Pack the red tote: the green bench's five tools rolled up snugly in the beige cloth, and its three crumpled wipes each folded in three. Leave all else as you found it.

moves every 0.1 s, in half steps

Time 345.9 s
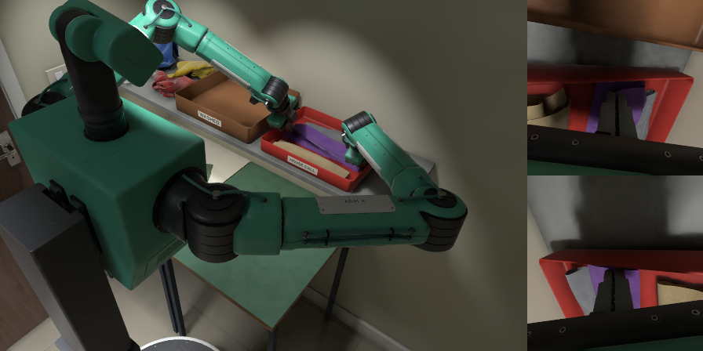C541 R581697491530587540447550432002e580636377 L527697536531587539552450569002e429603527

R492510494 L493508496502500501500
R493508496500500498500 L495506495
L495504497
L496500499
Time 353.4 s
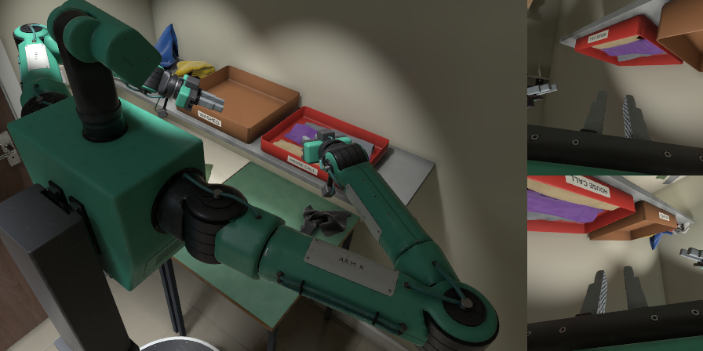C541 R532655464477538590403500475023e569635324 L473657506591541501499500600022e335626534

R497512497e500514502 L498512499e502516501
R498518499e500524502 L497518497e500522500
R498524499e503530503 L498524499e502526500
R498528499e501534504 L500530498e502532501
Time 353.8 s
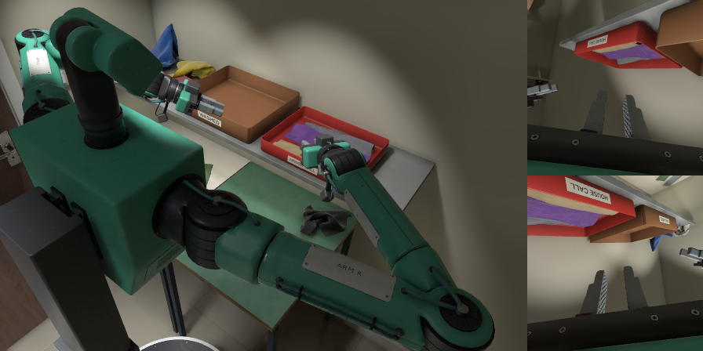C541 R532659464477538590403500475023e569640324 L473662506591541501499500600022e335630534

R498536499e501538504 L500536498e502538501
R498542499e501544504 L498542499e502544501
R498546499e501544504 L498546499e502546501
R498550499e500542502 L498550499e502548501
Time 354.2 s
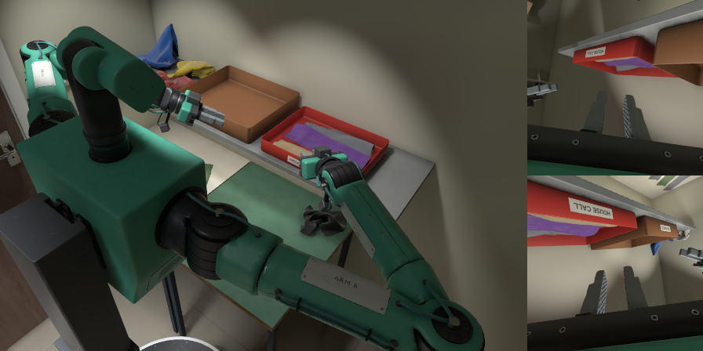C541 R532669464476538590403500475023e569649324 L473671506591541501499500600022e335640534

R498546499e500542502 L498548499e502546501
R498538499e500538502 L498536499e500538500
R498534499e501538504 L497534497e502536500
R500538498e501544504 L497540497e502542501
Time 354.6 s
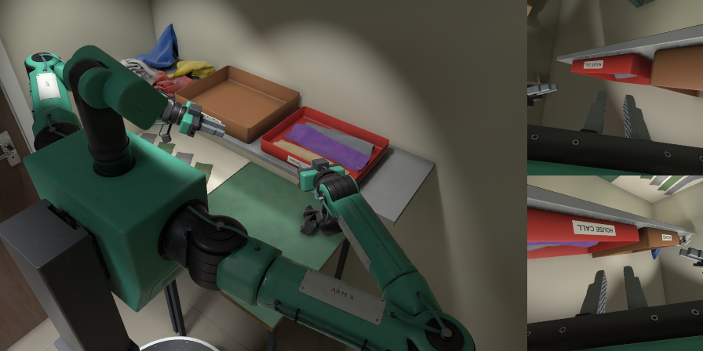C541 R532678464476538590403500475023e569657324 L473681506591541501499500600022e335649534

R500536498e500540502 L500536498e502538501
R498536499e501538504 L500536500e502536501
R498538499e501542504 L498540499e502540500
R498542499e501544504 L498542499e500544500
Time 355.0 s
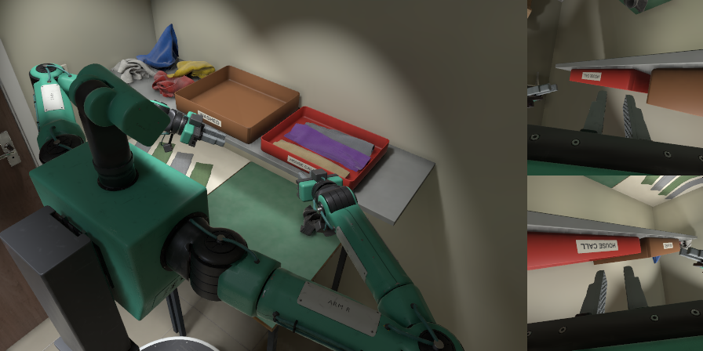C541 R532687464477538590403500475023e569666324 L473690506591541501499500600022e335658534

R498542499e501544504 L498542499e502544500
R498542499e501546504 L498542499e502544501
R498536499e500540502 L498536499e500540500
R498536499e500536502 L498534499e502538500
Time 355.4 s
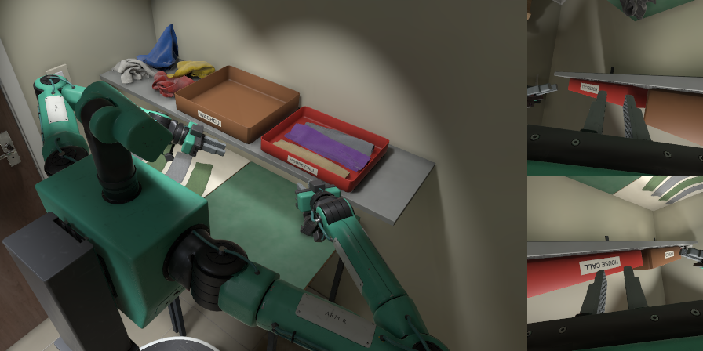C541 R532696464476538590403500475023e569676324 L473699506591541501499500600022e335667534

R498536499e500540502 L498536499e502536500
R498540499e500544502 L500540498e502540501
R498544499e500546502 L500544498e502546501
R498546499e500546502 L498546499e500546500
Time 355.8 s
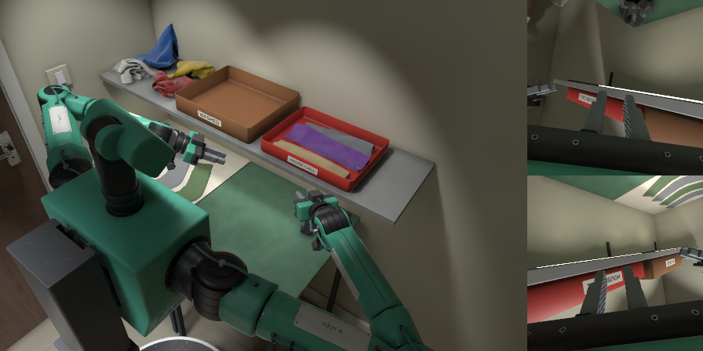C541 R532705464477538590403500475023e569685324 L473708506591541501499500600022e335676534

R498542499e500544502 L498542499e500544500
R498540499e500544502 L498540499e500542500
R500542498e500546502 L498542499e500544500
R500542498e500546502 L500544498e502546501
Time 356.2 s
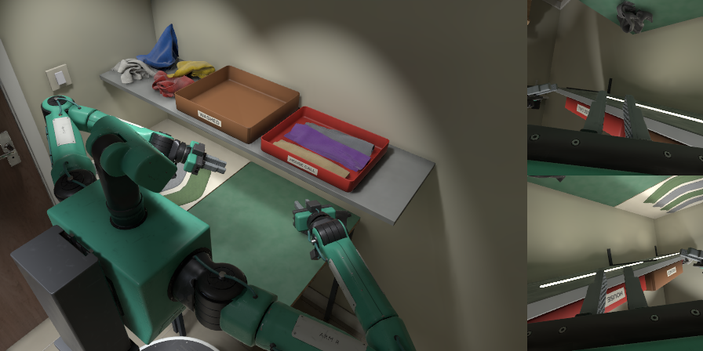C541 R532715464476538590403500475023e569695324 L473718506591541501499500600022e335686534

R498546499e501546504 L500546498e502548501
R498546500e501546504 L498546499e500544500
R498542499e501546504 L498542499e500544500
R498542499e500546502 L498542499e500544500
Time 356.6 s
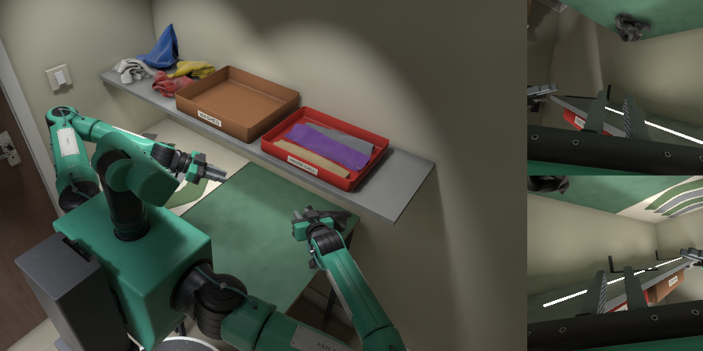C541 R532726464476538590403500475023e569705324 L473728506591541501499500600022e335696534

R498544499e500546502 L500544498e502546501
R498544499e501546504 L500544498e502546501
R500540498e500544502 L498542499e500542500
R498544499e500546502 L498544499e500546500
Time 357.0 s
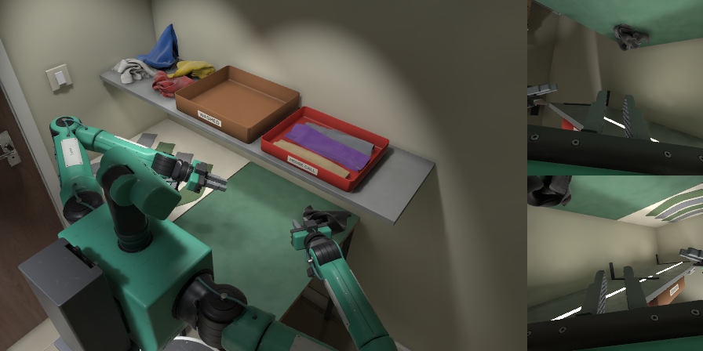C541 R532735464476538590403500475023e569715324 L473738506591541501499500600022e335706534

R498544499e501546504 L498544499e500546500
R498542500e501546504 L500544498e502544501
R500540500e500546502 L500542498e502544501
R500538498e500544502 L498538499e500542500
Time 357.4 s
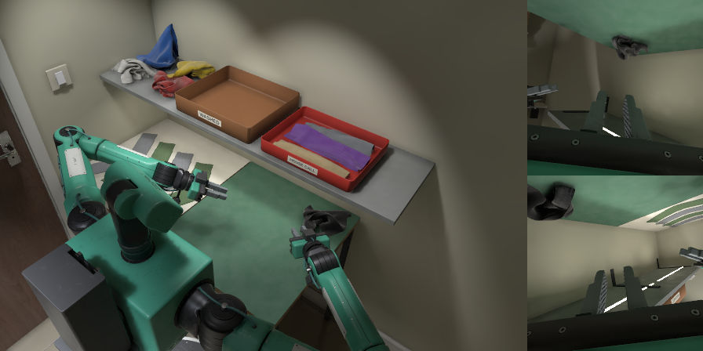C541 R532745464476538590403500475023e569725324 L473748505591541501499500600022e335716534

R498532499e500540502 L498530499e500536500
R498524499e500534502 L498524499e502528500
R498520499e500524502 L500520498e502522501
R498512499e500514500 L500512498e500514500
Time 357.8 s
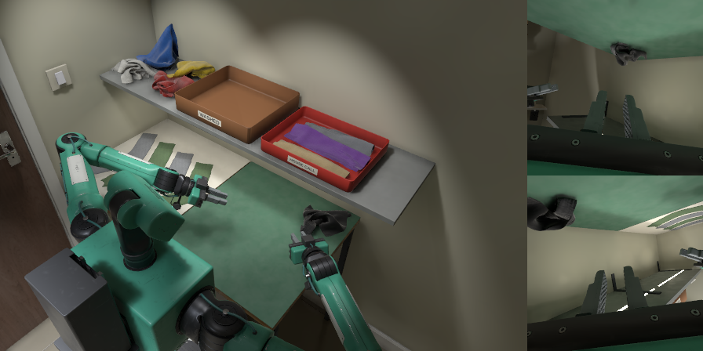C541 R532751464476538590403500475023e569732324 L473754505591541501499500600022e335723534

R498504499 L498506499
hold
hold
hold
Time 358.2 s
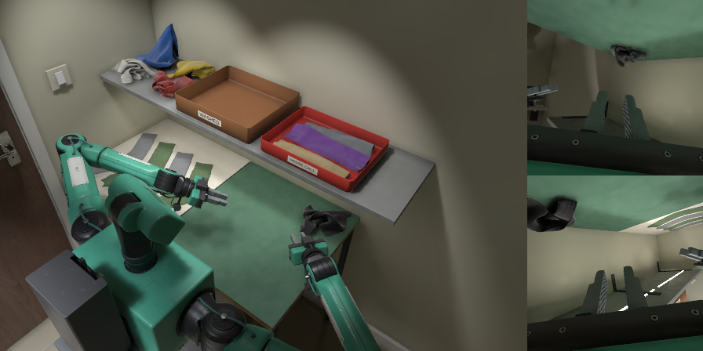C541 R532752464477538590403500475023e569733324 L473755505591541501499500600022e335723534

L500500500
hold
R500504498499496496500
R500510498496492491503
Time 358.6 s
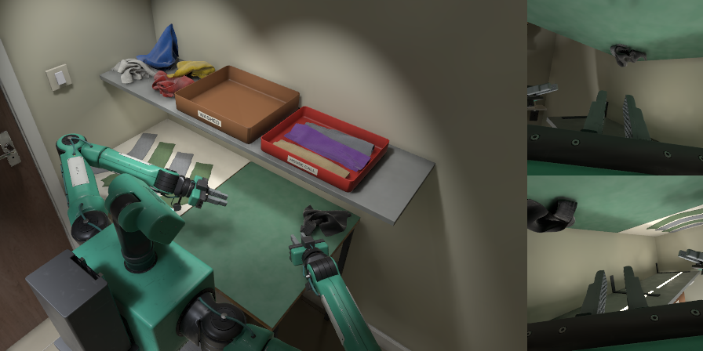C541 R532753463476539589404502473023e569733324 L473755506591541501499500600022e335723534

R500514498494488485500
R498514499494486483500
R500514498492484483500
R501516498492484483500
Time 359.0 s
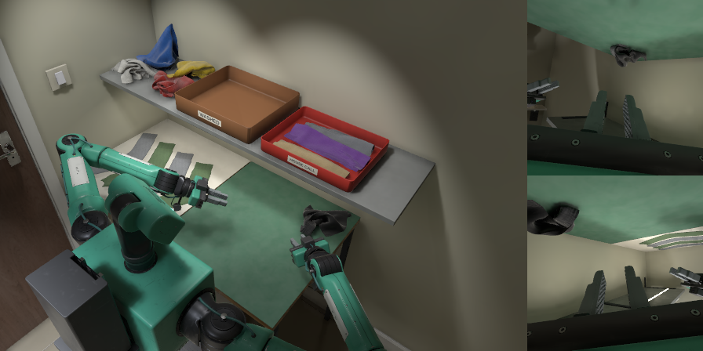C541 R532756463471547584408512462026e570733326 L473755506591541501499500600022e335723534

R500518498492484481500
R500518498491484479500
R502518500491482479500
R504518501491480479500
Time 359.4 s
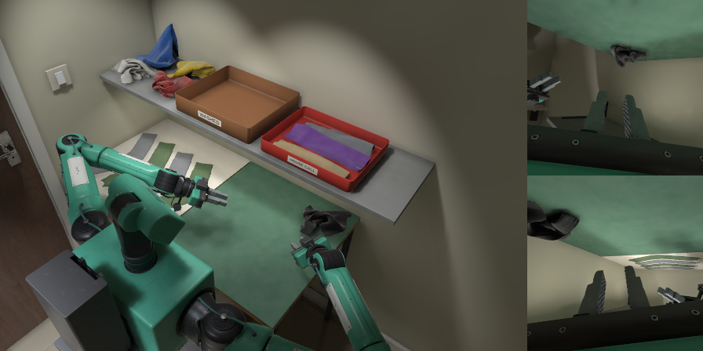C541 R533761463468556576417522449026e572733330 L473755506591541501499500600022e335723534

R505520503491480478500
R505520503490480476503
R505520503488480476500 L498498499
R505520503488480476500
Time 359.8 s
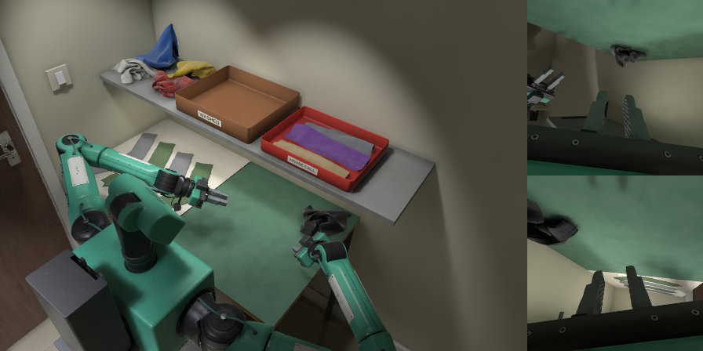C541 R534765464468568566431531435029e574733336 L473755506591541501499500600022e335723534

R505520505490478476500
R507520504490478474500
R507520504488478474500
R507520504488478474500
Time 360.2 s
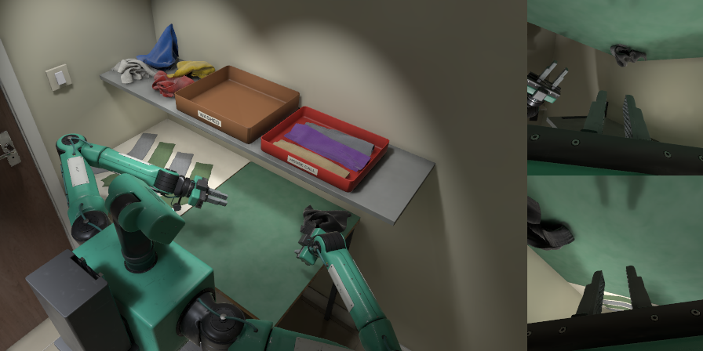C541 R536770466472579555450537422029e577733345 L473755506591541501499500600022e335723534

R508520506490478474500
R510518508490478474500
R510518508488478474500
R511518510488478474500
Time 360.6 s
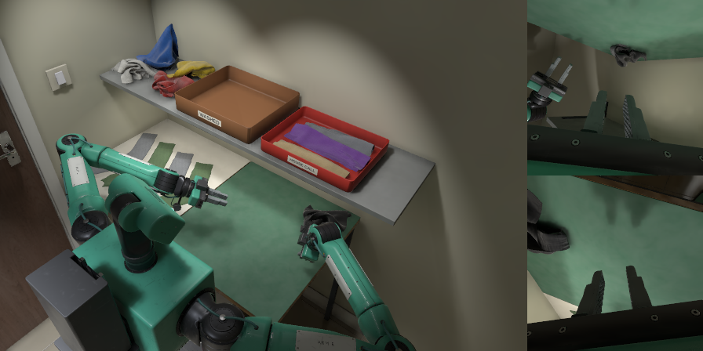C541 R539775468480588544472537412029e579732354 L473755506591541501499500600022e335723534

R511518512488478476500
R513516513490478476500
R514514515490478476500
R514514517490480476500
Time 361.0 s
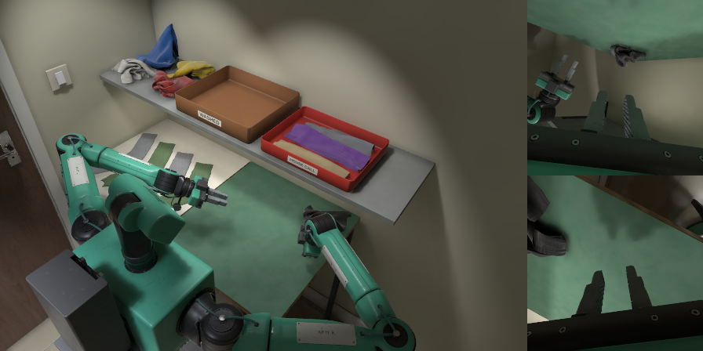C541 R542778471490594534494533406029e580731364 L473755506591541501499500600022e335723534

R513514520490480476500
R513514520491480478500
R515512521491482478500e499486548
R515510521491482478500
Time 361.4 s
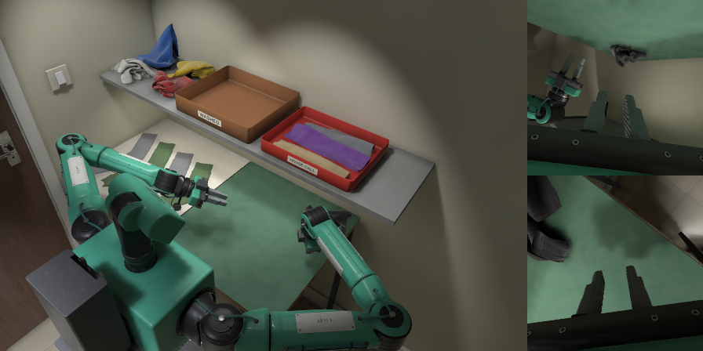C541 R545782476502597526514526404029e580729374 L473755506591541501499500600022e335723534

R513508520491482479500
R512510518492484481500
R515508519494486483500
R512508518494486483500
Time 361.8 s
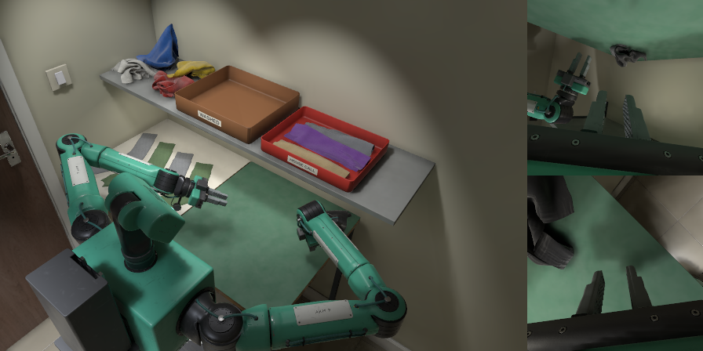C541 R549784480513597521528517406029e579728382 L473755506591541501499500600022e335723534

R510506516494486483500
R510504516494488485500
R507502511496492491500
R503500503
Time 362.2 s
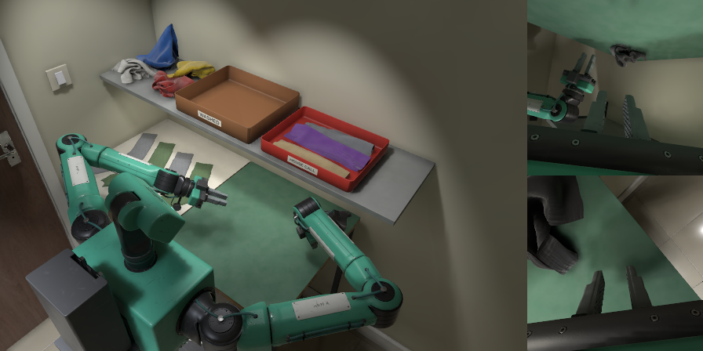C541 R550785484520596519537510408029e578727388 L473755506591541501499500600022e335723534

hold
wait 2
R500500498
hold
R504502499
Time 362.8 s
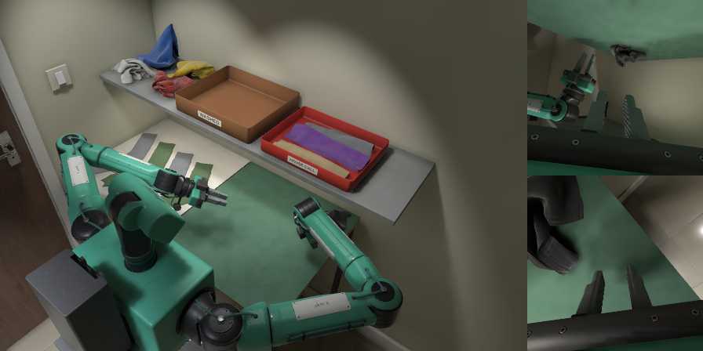C541 R550786484520596519537510408029e578727388 L473755506591541501499500600022e335723534

hold
hold
hold
R507500513500498498500
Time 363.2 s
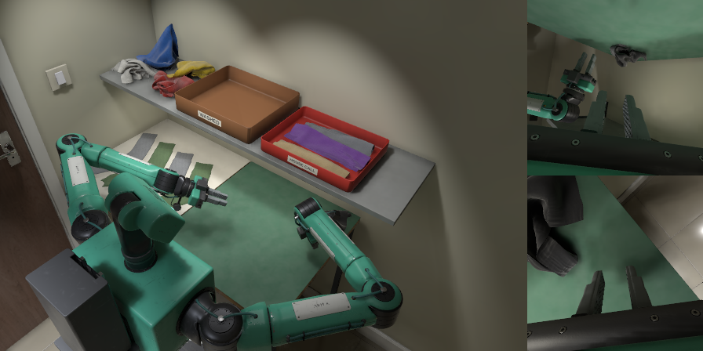C541 R551786484520596519537510408029e578727388 L473755506591541501499500600022e335723534

R517502527499496496500
R523502536497494495500
R526502539496494493500
R527502545498494490500
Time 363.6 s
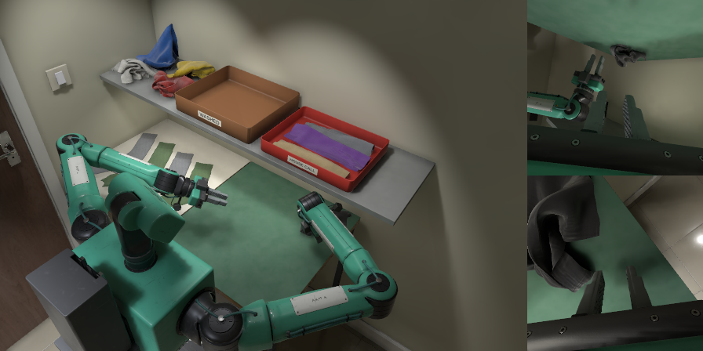C541 R556787493523596517541506409029e577727395 L473755506591541501499500600022e335723534

R529504546498492490500
R529504545498492492500
R526504541498494492500
R523502536499494494500
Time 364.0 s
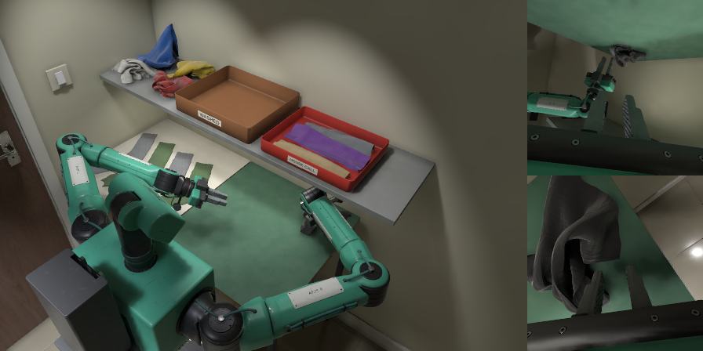C541 R563788503528595517546502411029e574727403 L473755506591541501499500600022e335723534

R519500530499496494500
R512500516499498496500
hold
R500498498
hold
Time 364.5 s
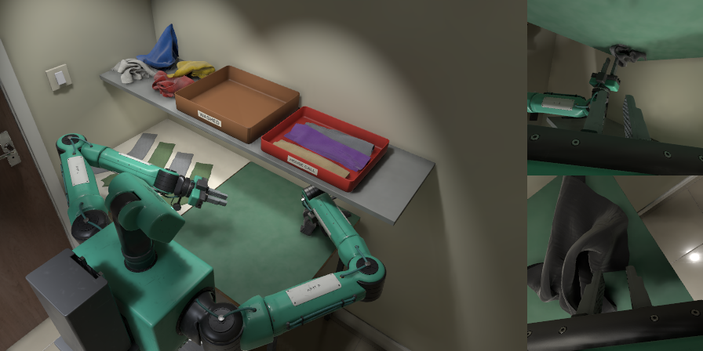C541 R565789506530594516548500412029e573727407 L473755506591541501499500600022e335723534

hold
hold
R500496498
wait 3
R502502501
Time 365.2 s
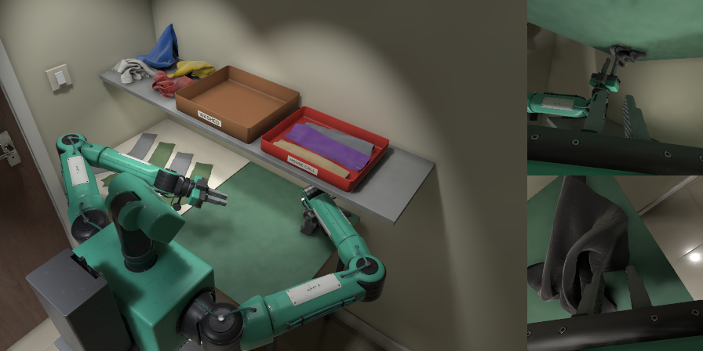C541 R565788506530594516548500412029e573727407 L473755506591541501499500600022e335723534

R505506503
R505508505
R505510505
R503512505
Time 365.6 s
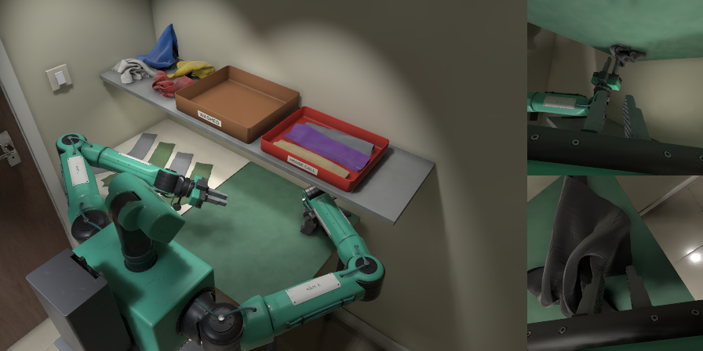C541 R566790507530594516548500412029e572728408 L473755506591541501499500600022e335723534

R503514503
R502514501
R502514501
R500514500
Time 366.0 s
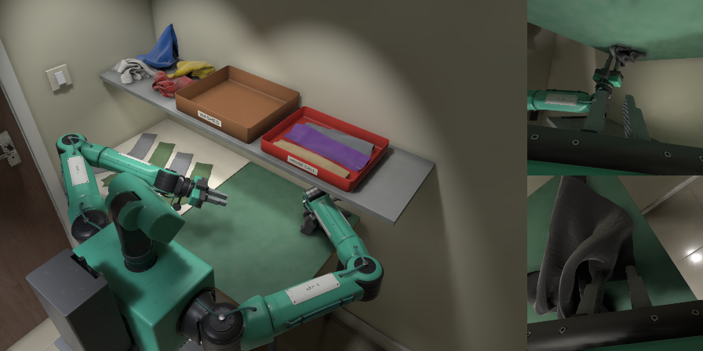C541 R567794508530594516548500412029e572730409 L473755506591541501499500600022e335723534

R500512498
R500510498
R500508498
R500506498
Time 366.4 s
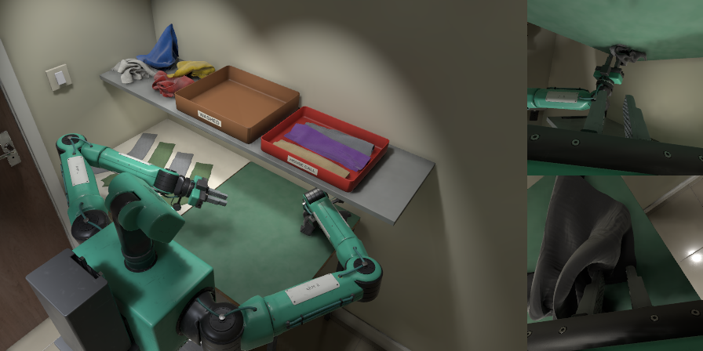C541 R566797508530594516548500412029e572731409 L473755506591541501499500600022e335723534

hold
hold
R500502498
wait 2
R500504498500500500496
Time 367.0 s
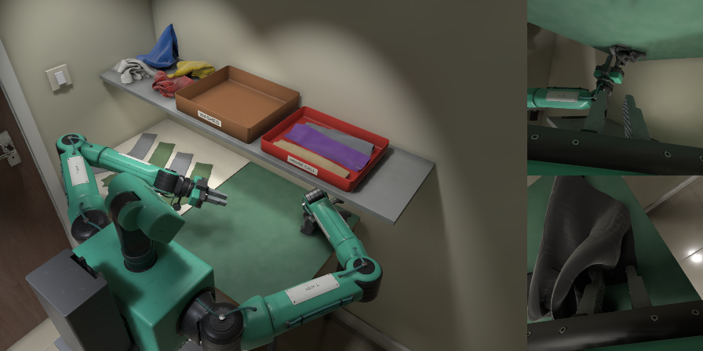C541 R566797509530594516548500412028e572731409 L473755506591541501499500600022e335723534

hold
hold
hold
R500504498500500500495
hold
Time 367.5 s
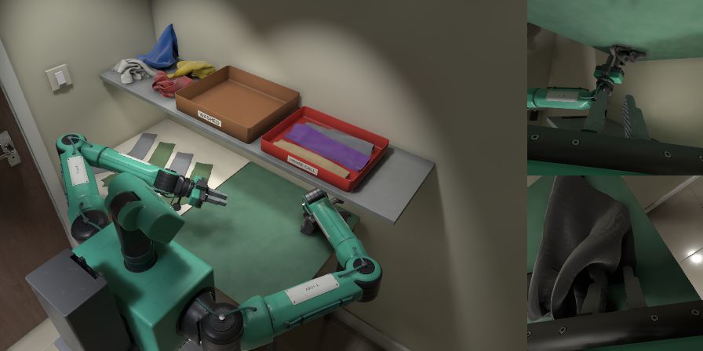C541 R567797508530594516548500412022e572731409 L473755506591541501499500600022e335723534

hold
hold
R500504498500500502495
hold
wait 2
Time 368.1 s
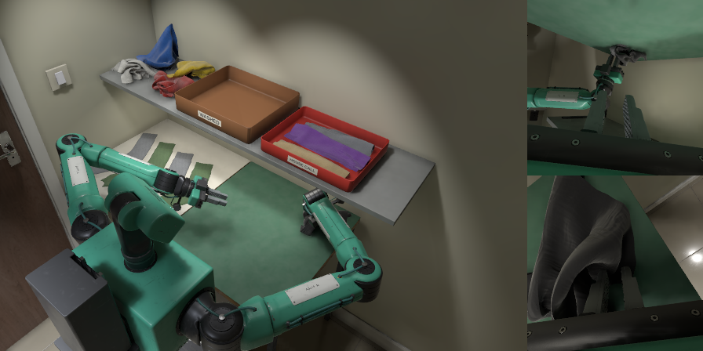C541 R567797508530594517548500412017e572731409 L473755506591541501499500600022e335723534

R500502498500500500495
hold
hold
hold
R500504498500500500496
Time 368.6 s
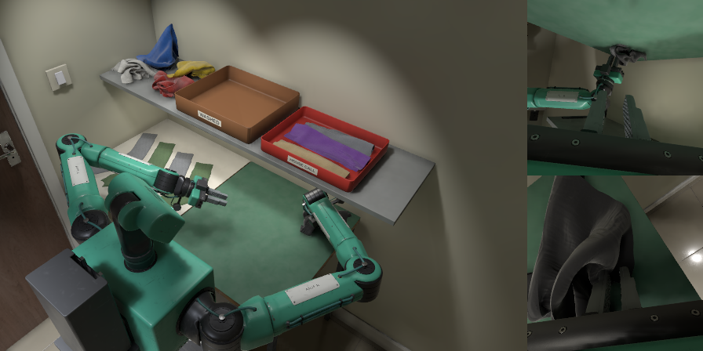C541 R567797508530594516548500412013e572731409 L473755506591541501499500600022e335723534

hold
hold
hold
R500504498500500500497
hold
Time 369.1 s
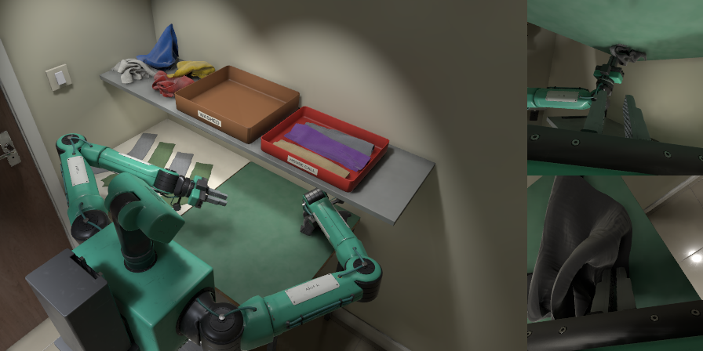C541 R567797508530594516548500412005e572731409 L473755506591541501499500600022e335723534

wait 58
R500500498
R500498498
R500494498500500502495
R500492498
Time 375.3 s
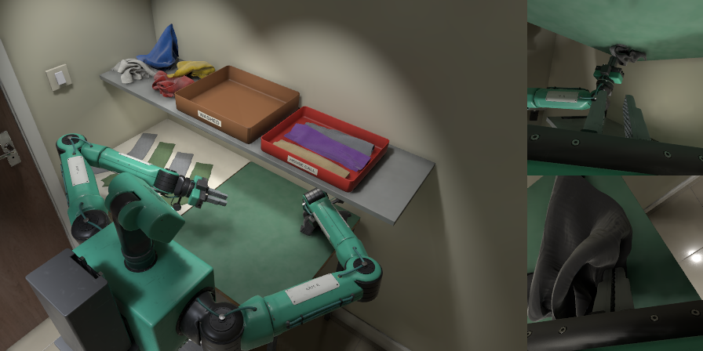C541 R567797509530594516548500412002e572731409 L473755506591541501499500600022e335723534

R500488498
R499484496
R494478491e501482496
R488472484e503480493
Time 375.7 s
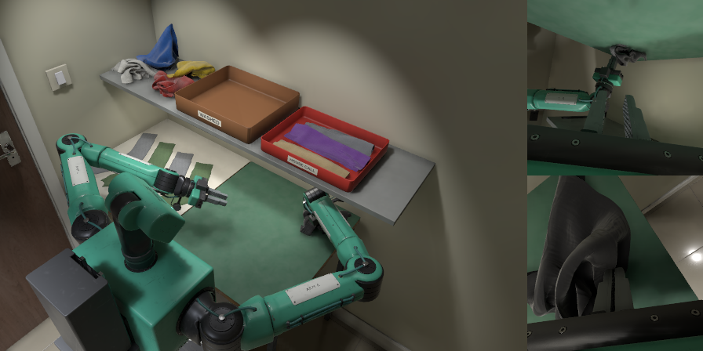C541 R566794508529594517548501412002e572729408 L473755506591541501499500600022e335723534

R482472477
R481476472500502500500
R476482469500504500500
R472488468500508500500
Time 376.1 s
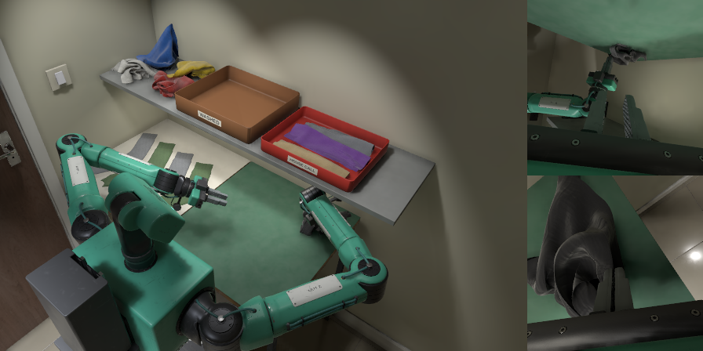C541 R562789502530594516546501411002e573726405 L473755506591541501499500600022e335723534

R469492464500510500500
R467492463498510500500
R465494465498510500500
R466496467500510500500
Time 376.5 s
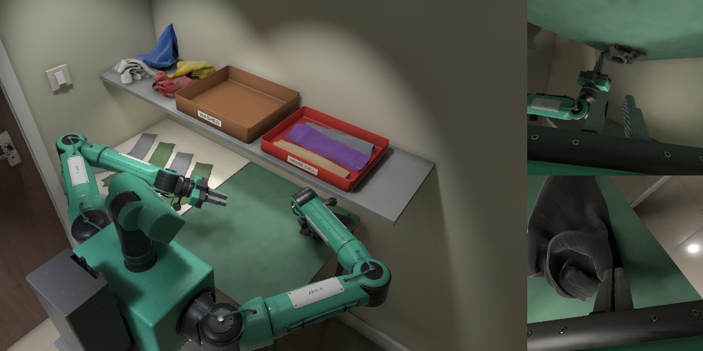C541 R555787495531594513540500408002e574725402 L473755506591541501499500600022e335723534

R468496469500508500500
R473498473500506500500
R484498483
hold
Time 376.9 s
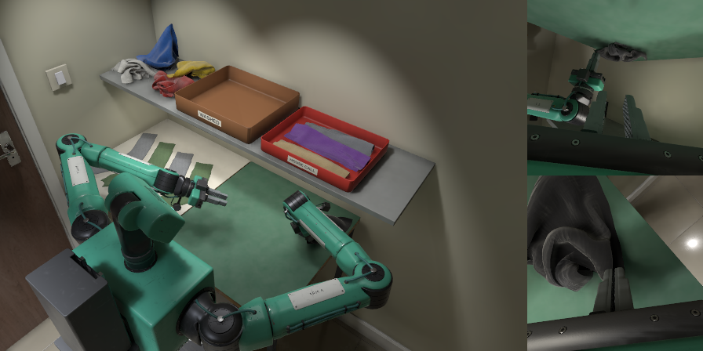C541 R549787490532594513536500407002e575725400 L473755506591541501499500600022e335723534

hold
hold
R484498485500506500500 L494496499500502498500
R469498472499510502500 L486494501500504498500
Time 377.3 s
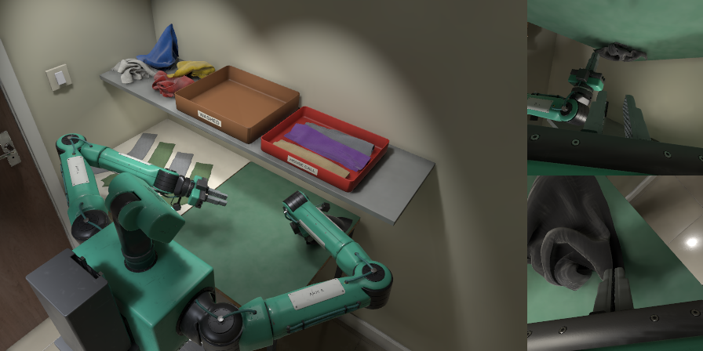C541 R548787489532594512534500406002e575725400 L472755506591541500500500600022e334723533

R461498466499510502500 L481494505500506498500
R459496464500512502500 L481492505500508498500
R457496465500514502500 L482492504500508498500
R455496465499514502500 L482492502500506498500
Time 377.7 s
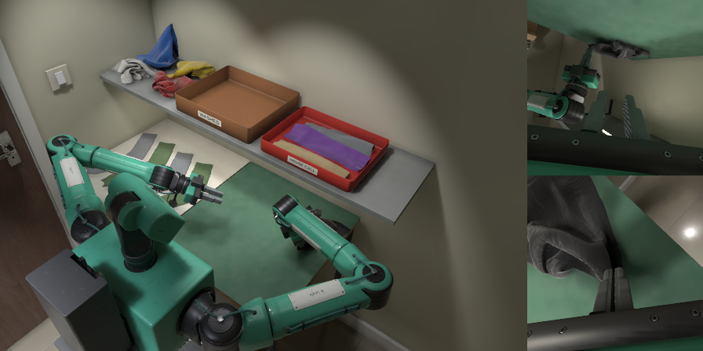C541 R539786481531595509525501403002e575725400 L468753507592539495505501600022e328722530

R451494466499514502500 L480494503500508498500
R450492469499516502500 L478492503501508496500
R448490469499518504500 L479492505501508496500
R444486470499520504500e491488523 L479492505500510498500
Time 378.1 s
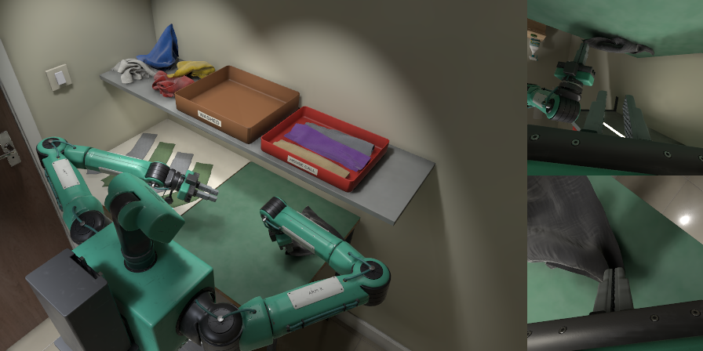C541 R528785475530595504513500401002e574725403 L464752509592537490510500599022e321721525

R440476471499522504500e490486527 L481490505500510498500
R436464474499524506500e490488527 L480490503499510496500
R437454476500524508500e483472531 L480492503499510496500
R440448481499524506500e480444529 L480490503499510496500
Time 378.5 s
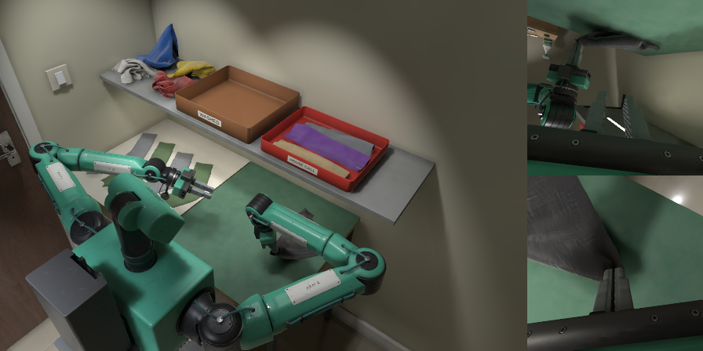C541 R515778469526596499495500400002e571720409 L459750510592535483518501598022e316724521

R447444492501524506500e476444530 L480490501499510496500
R453442503501524506500e474454531 L480492501499510496500
R461438509501520506500e473440523 L484490502501512496500
R463434511501518504500e472434519 L484490502501512496500
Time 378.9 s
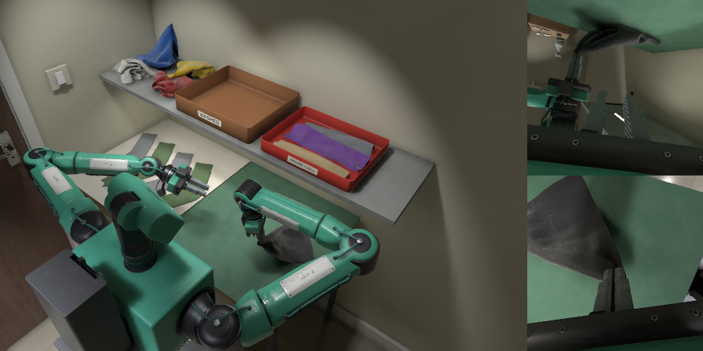C541 R504765469522597495478500402002e566707415 L455749511592532476525501597022e312727518

R465430510501518504500e473444517 L485490499499510496500
R467426510501518504500 L485490499499510496500
R469422509501518504500e474450510 L487492499500512498500
R471422507501518504500e469430499 L489492498500512498500
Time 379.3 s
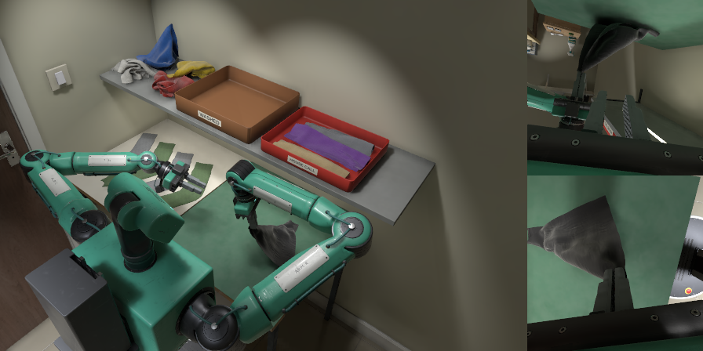C541 R497749472519598493465500406002e560695418 L452747512590529468533501594022e310729516

R473422506503518503500e468434495 L491492498499510496500
R475422508503518503500e471452501 L491490498499510496500
R477426507501516504500e471454501 L493492497499510496500
R477428507501514504500e463438492 L495494497499510496500
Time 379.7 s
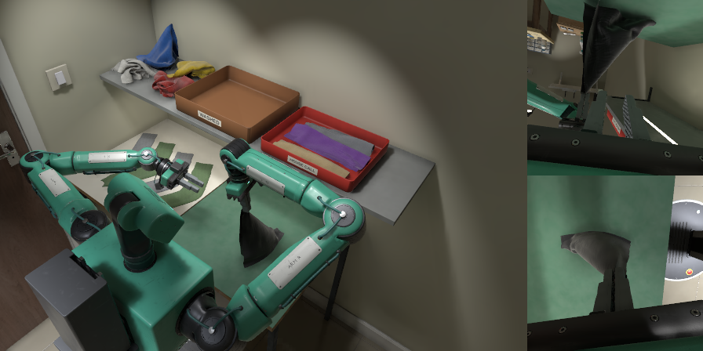C541 R491732475516598492453500412002e553682417 L450745512588526461541500591022e310729516

R477430507500510502500e463444492 L495494495499510496500
R479430509502508501500e469462499 L494492493499510496500
R484434510502506501500e469464499 L496492493499508496500
R486436511500506502500e461452491 L496492493499508496500
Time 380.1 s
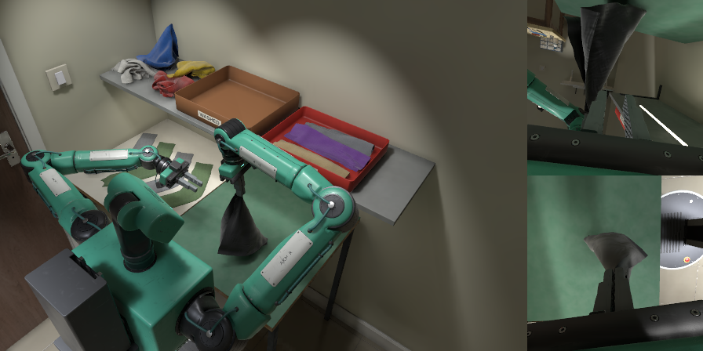C541 R487717477514599492447500415002e545671416 L449744511586523454547500588022e310729517

R488436511500506502500e461456493 L494494491497508497500
R488438511502506501500e467468500 L493494489497508497500
R490444511502506501500e467468498 L495494489499508496500
R490446511e462464495 L498496490499508496500
